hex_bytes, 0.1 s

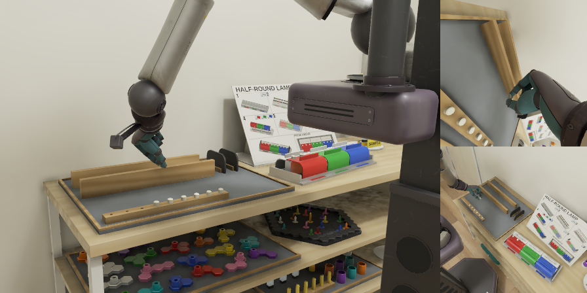R -152 265 995, 42 82 40, -69 1 72, 1, tips 17 35 124, 16 58 127, 7 44 66, -10 42 58, -22 41 53. Base. Camera 369, 0 22 98, 100 -1 0

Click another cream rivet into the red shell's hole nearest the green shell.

8E4803835853772869FFF800800800800800800800800800800800800800800800800800800
